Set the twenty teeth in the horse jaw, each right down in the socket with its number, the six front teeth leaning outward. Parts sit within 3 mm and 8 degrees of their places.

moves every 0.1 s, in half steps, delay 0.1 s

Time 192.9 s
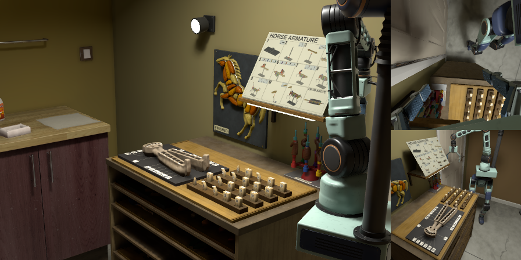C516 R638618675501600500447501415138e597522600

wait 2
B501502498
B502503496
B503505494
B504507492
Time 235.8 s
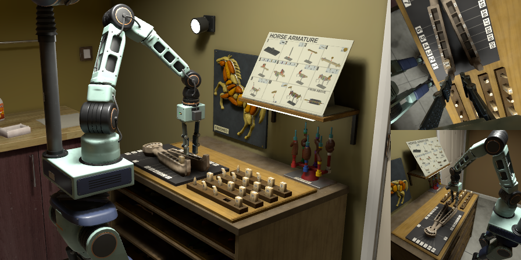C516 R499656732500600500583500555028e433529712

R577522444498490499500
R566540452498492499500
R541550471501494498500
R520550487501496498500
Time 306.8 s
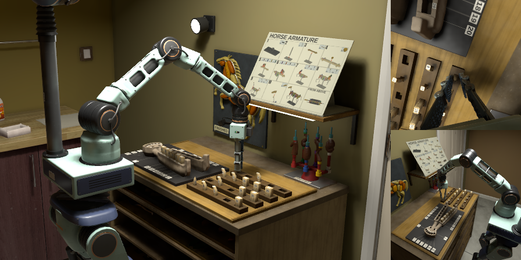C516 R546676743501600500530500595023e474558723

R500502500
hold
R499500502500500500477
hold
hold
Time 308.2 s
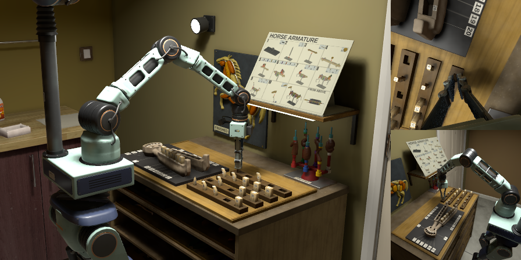C516 R546673743501600500530499595010e473557722

R472404515500506500500
R452410525500512500500
R429432536500516500500
R415458545500518500500
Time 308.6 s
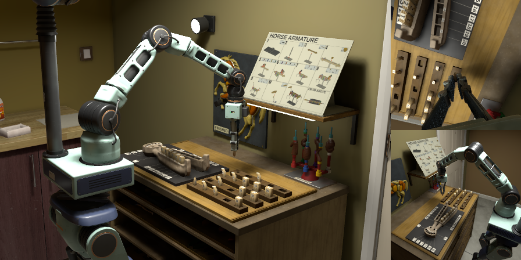C516 R540654747502600501534499594010e463546719

R406478549500518500500
R403492552499520502500
R400498553501520503500
R400500553502520501500e436484508
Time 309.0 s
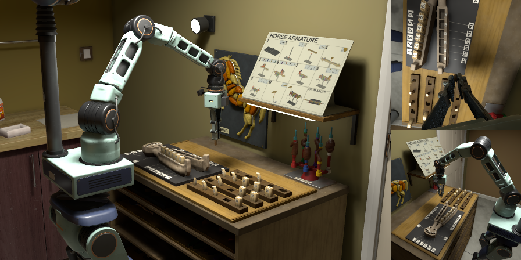C516 R520647757502600501547498588010e448538720

R401500551503520499500
R403500552500518500500
R402500554500518500500
R403502552502520501500
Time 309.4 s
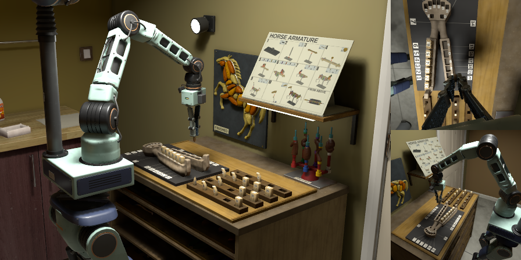C516 R498647769503600502560496580010e434535721

R403500552502520501500
R401500551502520501500
R400502553502520501500
R403508552502518501500
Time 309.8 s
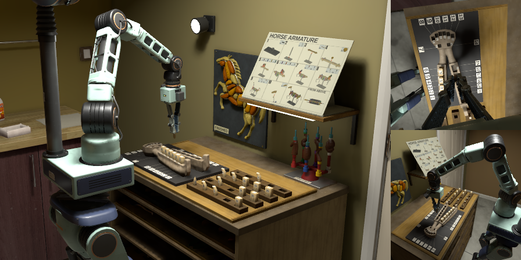C516 R477647781504600502571496570010e423534722

R414520547500514500500
R427534540500508500500
R456544525502504501500
R482552509
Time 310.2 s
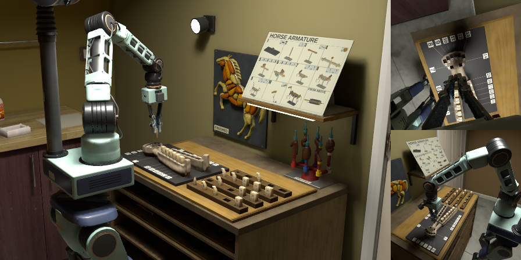C516 R459651790504600502578495563010e414537726

R497542501
R500526500
R500512500
hold
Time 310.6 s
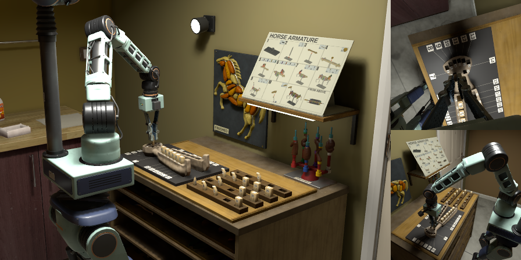C516 R455660793504600503579495562010e413540729

hold
hold
R500504500498500499500
R501512498e491508509
R500520500
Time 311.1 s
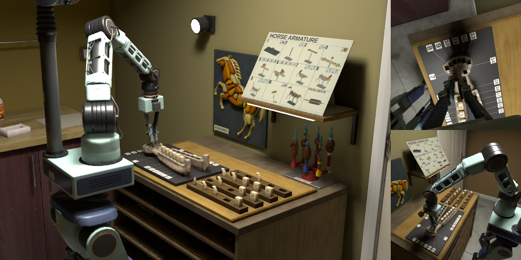C516 R455661793504600502578495562010e413541730

R500524500
R500524500
R500520500
hold
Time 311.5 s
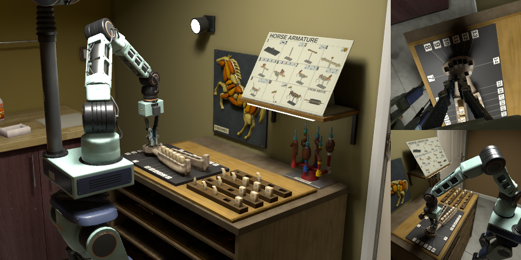C516 R455666793504600502578495562010e413543733

hold
R500500500
hold
hold
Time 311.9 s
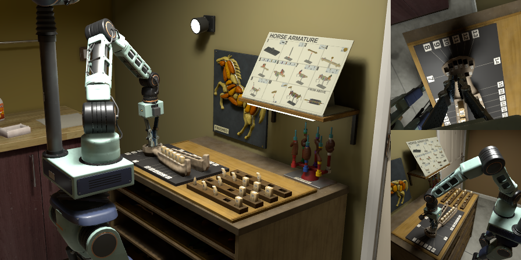C516 R455667793504600502579495562010e413544733

hold
R500500500500500500513
hold
hold
hold
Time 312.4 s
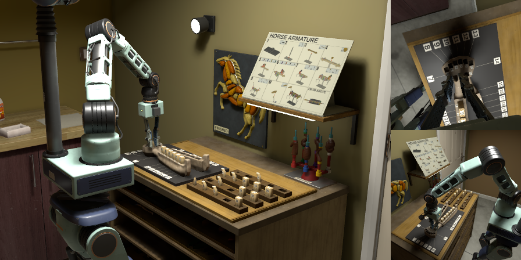C516 R455667793504600502578495562023e413543733

hold
hold
R500488500500500500505
R501476498
R506462492
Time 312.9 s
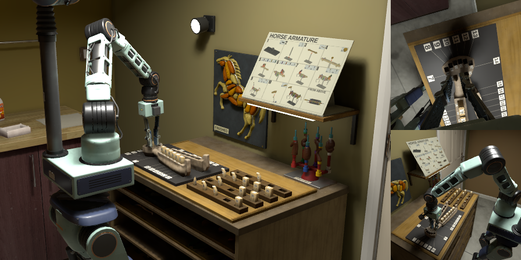C516 R455665793504600502578495562027e413543732

R516456481
R537462461
R561476441
R575488430
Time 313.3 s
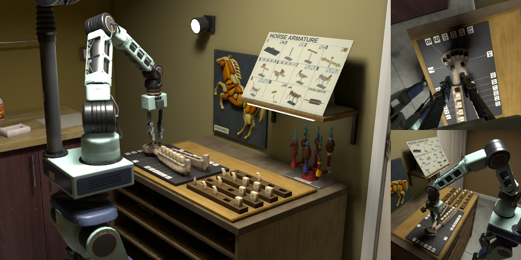C516 R459657788504600502578495562028e414538727

R579494426
R578498425
R578500425
R580500424497500501500
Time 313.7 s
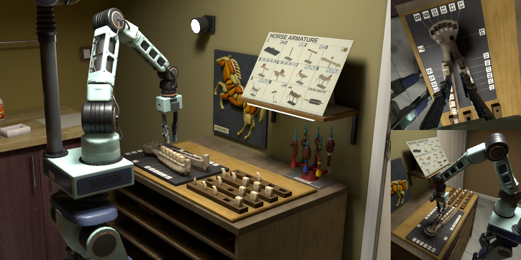C516 R478656770504600502578495562028e423533720

R582500425
R579500426
R578500427500500500500
R579500426
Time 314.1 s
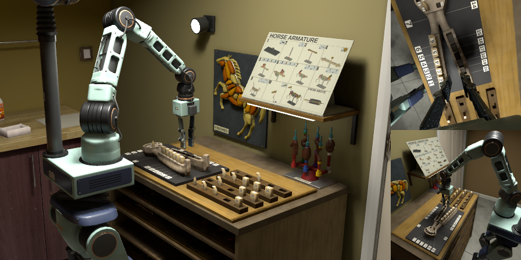C516 R495656753503600502578496562028e432531716

R579500426
R579500426497500501500
R579500426e547514499
R579500426
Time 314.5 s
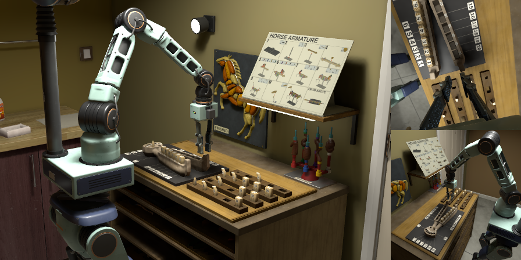C516 R513656736502600501578498562028e443532714

R578500427
R579500426500500500500
R579500426
R579500426
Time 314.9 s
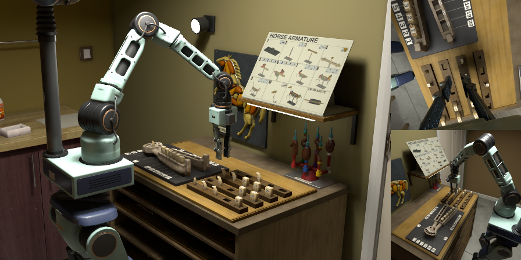C516 R530656719501600501578498562028e455536711

R579500426
R582500425498500499500
R582500425
R578502427
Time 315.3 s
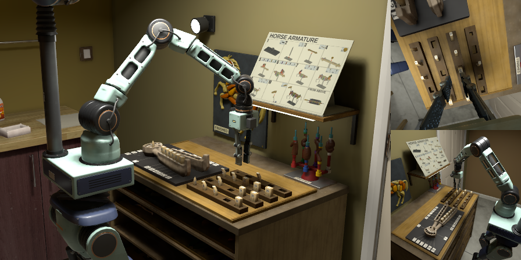C516 R548656703501600500578499562028e469542707

R577506426500500500500
R571522433
R562538443
R541548462
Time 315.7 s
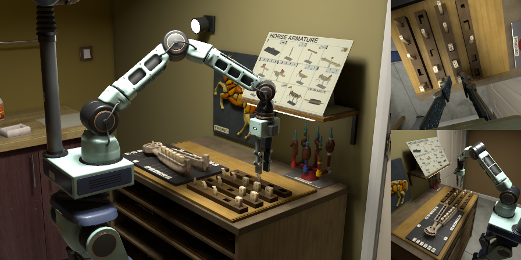C516 R564659687500600500578500562028e483551700

R521550479
R507538495
R502524501
hold
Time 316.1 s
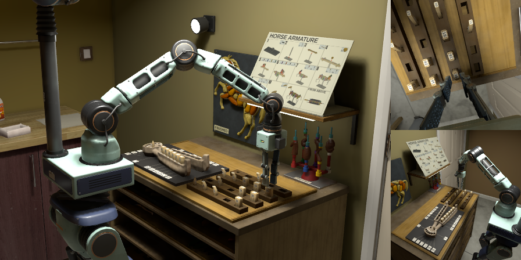C516 R568668683500600500578499562028e490559697

R500504500
hold
hold
R500516500500494500500e504510509
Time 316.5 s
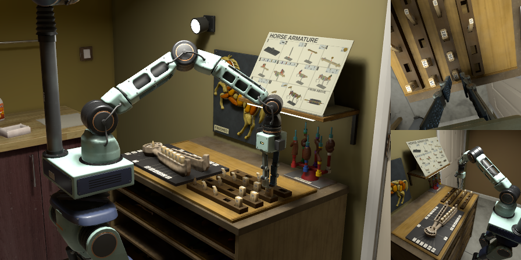C516 R568669683501600500578499562028e491559697

R500532500500490500500e510518507
R502536501500490500500e511518501
R502524501500492500500e507512499
R500512500e504506500
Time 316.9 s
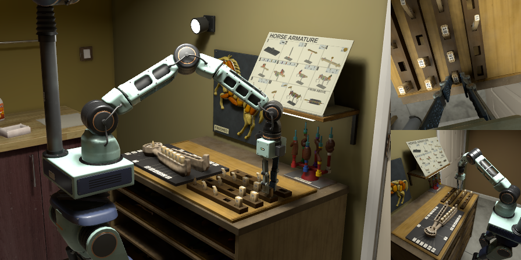C516 R569675683501600500574499567028e492562698

Re500502500
hold
R500498500498500499472
hold
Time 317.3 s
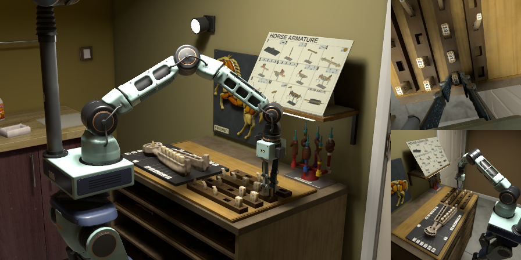C516 R568676683501600500574499568027e493563698

hold
hold
hold
hold
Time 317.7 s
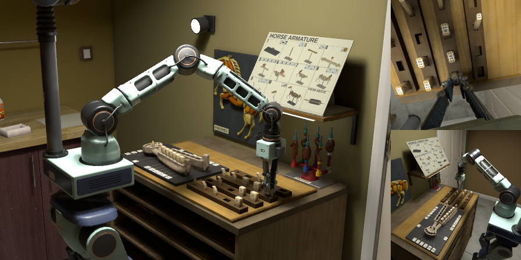C516 R569676683501600499574500568016e492563699

hold
hold
R500486500
R500468500
R499440502
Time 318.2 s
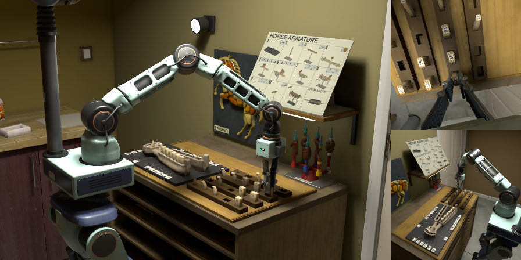C516 R569674683501600499574500568016e492562699

R495418506
R481406520
R468410533
R452428552499498502500
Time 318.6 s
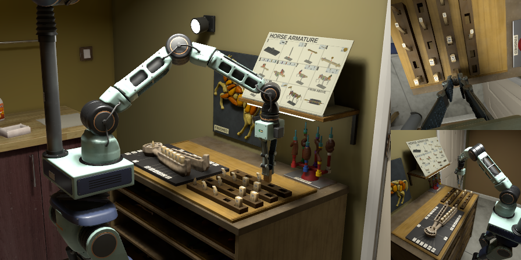C516 R567659685502600500574499568016e486554699

R438448565
R431470575
R428488578
R428498578501498503500
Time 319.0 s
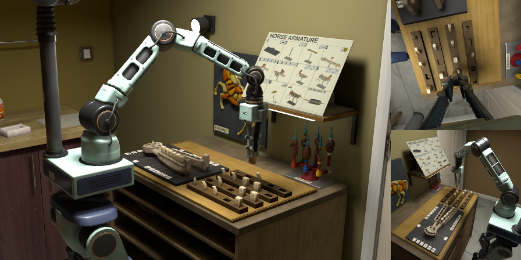C516 R552646701502600499573499568016e472543704

R428500578
R427500580500498500500
R427500580
R427500580
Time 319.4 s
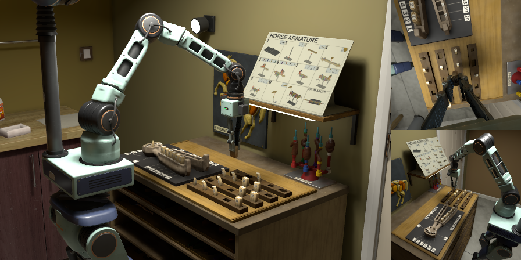C516 R537646719502600499572499569016e459537708

R428500578499498502500e451488523
R427500580
R427500580
R429504576
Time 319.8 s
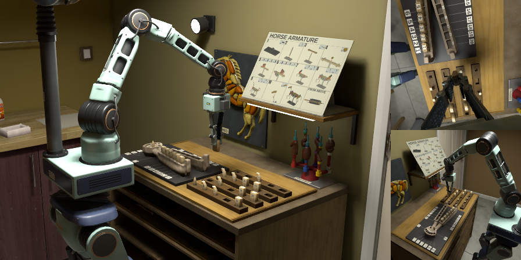C516 R522646734501600499571500570016e448533713

R432510574
R444522564
R459534547500498500500
R477546524
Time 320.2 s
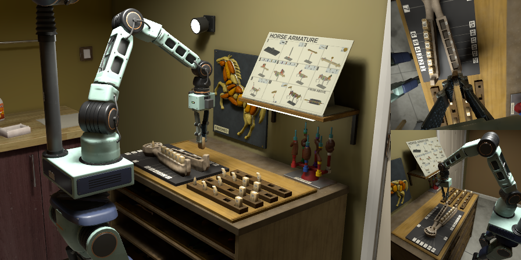C516 R508649750501600499571500570016e440533716

R491548509
R500540500
R501524498
R500512500
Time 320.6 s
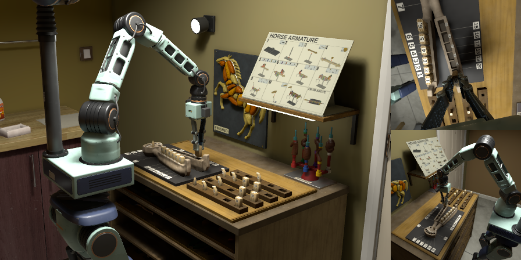C516 R505659754501600499571500571016e441536721

hold
hold
hold
R501504498
R501510498
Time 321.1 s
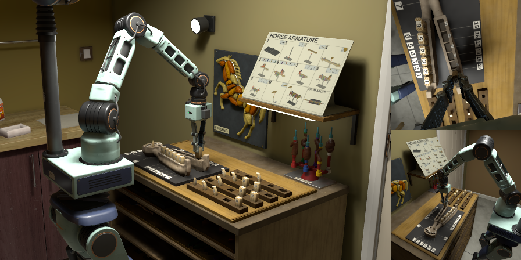C516 R505660754501600499571500571016e442537722

R500520500
R500524500
R500524500
R500520500
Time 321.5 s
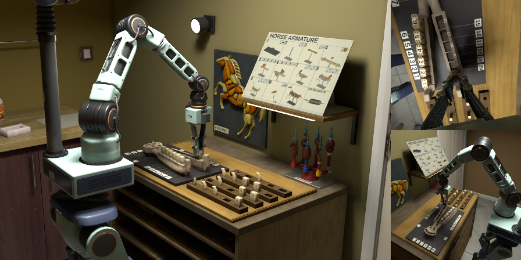C516 R505664753501600499571500571016e443539723

R500510500
hold
hold
R500502500500500500512
hold
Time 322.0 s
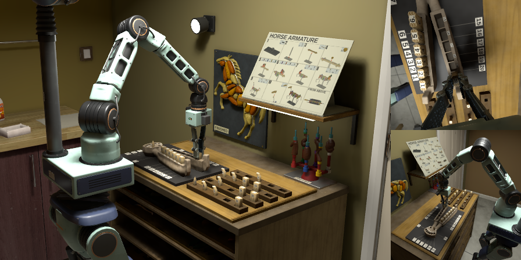C516 R505666753501600499571500571016e444539724

hold
hold
hold
hold
R500486500
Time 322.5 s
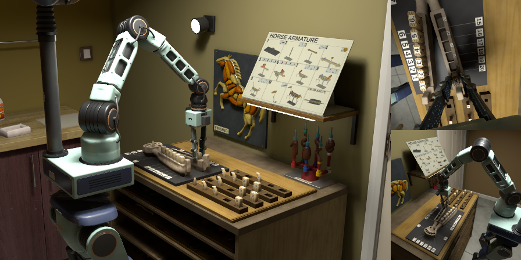C516 R505666753501600499571500571028e444540724

R500472500
R503462495
R509458482
R524468456
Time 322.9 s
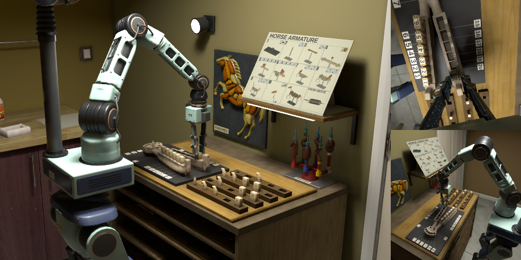C516 R505661753501600499571500571028e442537722

R540480433499502502500
R547490418501504503500
R551494411500504500500
R552498410500504500500
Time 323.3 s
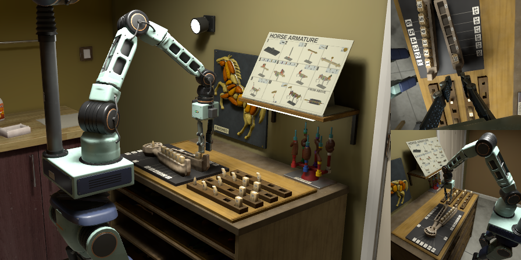C516 R513656740500600499572500569028e446534715

R552500410500504500500e532502480
R553500410500506500500
R552500410500506500500
R554500409498506499500
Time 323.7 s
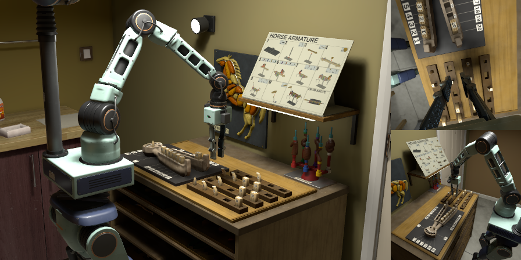C516 R524656720500600500574500567028e453534710

R554500409
R553502408501504498500
R551508411501506498500
R547524418
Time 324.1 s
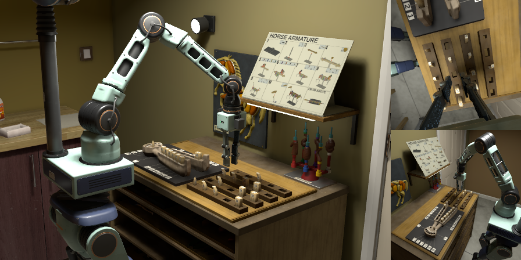C516 R535656699500600500577500564028e463536704

R540540433500504500500
R526548457
R511548479
R503536495
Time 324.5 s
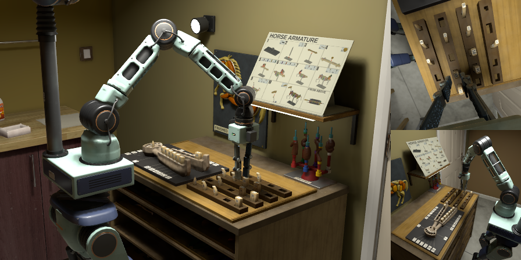C516 R544664684500600501579500562028e474542699

R500522500
R500510500498500499500
hold
hold
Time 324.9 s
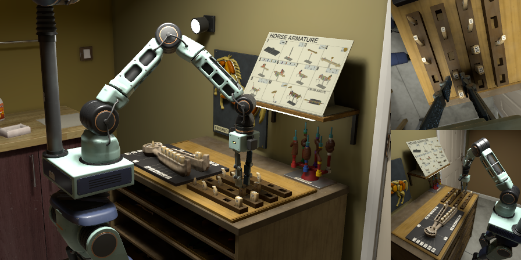C516 R544669683500600500579500562028e477544700

hold
R500516500
R502532501
R502534501
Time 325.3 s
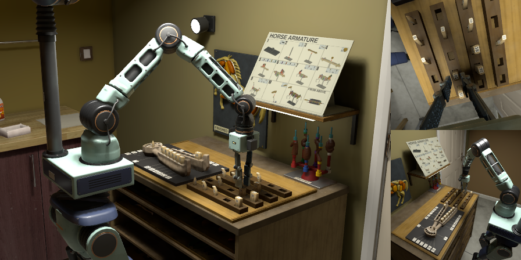C516 R544670683501600500579500562028e477545700

R503526499501498498500
R500512500
R500504500
hold
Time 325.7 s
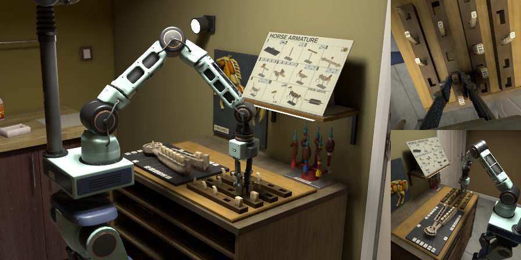C516 R545676683501600500578499562028e480548700

R500500500500500500472
hold
hold
hold
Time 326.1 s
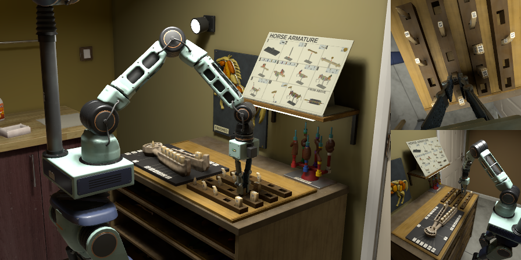C516 R545676683501600500578499562017e480548700

hold
hold
hold
hold
R500486500
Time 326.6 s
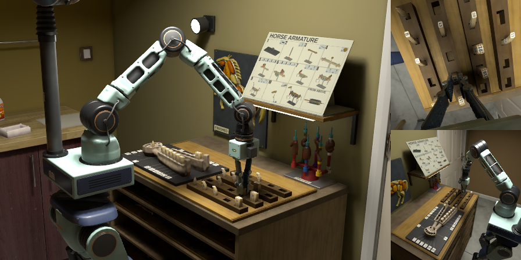C516 R545676683501600500578499562016e480548700

R499466502
R498436504
R494414508
R483404525
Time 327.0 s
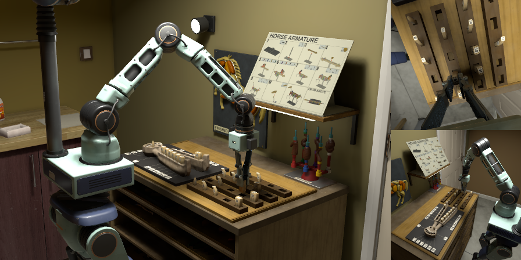C516 R544666684502600500578499562016e476544699

R472410544499498502500e437460509
R459432565499496502500e437466515
R451454581499496502500
R444476591499496502500
